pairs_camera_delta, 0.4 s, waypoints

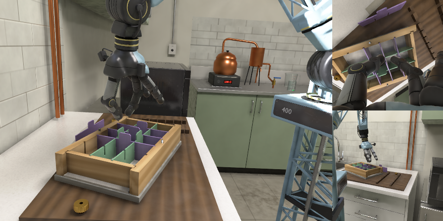R -120 1 687, -11 89 43, 63 -27 72, 14, tips 0 -20 176, 30 125 157, 0 18 178, -30 124 158. Camera 331, 6 -96 -26

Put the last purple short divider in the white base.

position x=-47 y=-7 z=+28 rotation rx=-4.2 ry=+24.7 rz=+4.4 grip=-1 thumb thumb_x=+0 thumb_y=-1 thumb_z=+0 index index_x=+0 index_y=+0 index_z=+0 middle middle_x=+0 middle_y=+0 middle_z=+0 ring ring_x=+0 ring_y=+2 ring_z=-1
